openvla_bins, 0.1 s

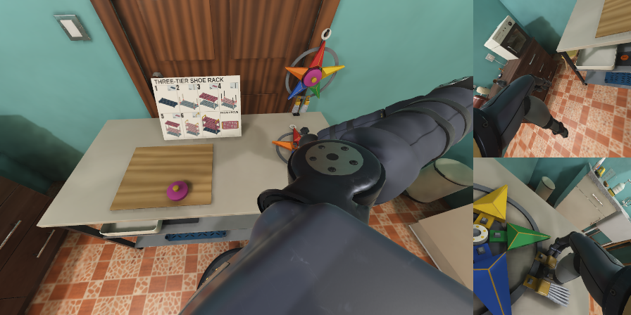R 362 62 719, 0 62 78, 100 0 0, 27, tips 14 25 124, 24 66 125, 6 67 125, -10 43 56, -22 42 51. L -464 409 236, 0 61 79, 76 52 -40, 96, tips 15 12 123, 21 -106 124, 4 -106 125, -13 -107 122, -28 -104 102. Base. Head -49 52. Camera 625, 0 -61 -79

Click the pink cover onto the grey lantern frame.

128 127 127 128 128 128 106 128 128 128 128 128 128 128 128 128 128 129 128 128 129 127 128 128 128 128 128 128 255 128 128 128 128 128 128 128 128 128 128 128 128 128 128 128 128 128 128 128 128
